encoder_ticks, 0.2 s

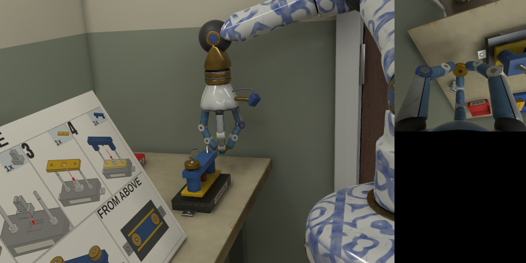R joints 81 62 75 98 -62 73 -36, 458 -268 64, 0 1 -100, 71 71 0, 23, tips 0 -20 146, 17 10 146, -17 10 145. Torso joints 505. Base. Camera 153 714 408, 33 -90 -29, -94 -33 -7
2964,2750,2898,3167,1339,2877,1643,23,0,-20,146,17,10,146,-17,10,145,505,0,0,2048

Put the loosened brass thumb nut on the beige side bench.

2950,2747,2840,3168,1340,2825,1884,9,0,-7,140,0,0,136,0,1,136,505,0,0,2048
